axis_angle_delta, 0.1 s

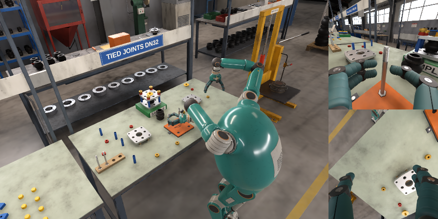R 368 -410 213, 0 -1 -100, 78 62 -1, 126, tips 0 -75 146, 12 74 147, -12 74 147. L 569 -31 88, 88 47 -7, 47 -88 2, 24, tips 0 22 129, 12 -20 130, -12 -20 131. Base. Camera -225 1057 1111, 49 -66 -57, -82 -57 -5

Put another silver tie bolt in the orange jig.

right position: 0.0 1.2 0.1; rotation: 0.69 0.63 -0.37 2.7; gripper: 12.3; thumb: 0.0 0.8 0.0; index: 0.0 -0.8 0.0; middle: 0.0 -0.8 0.0
left position: 0.0 0.0 1.5; gripper: 2.5; thumb: 0.0 0.0 0.0; index: 0.0 0.0 0.0; middle: 0.0 0.0 0.0
base: 0.0 0.0 0.0
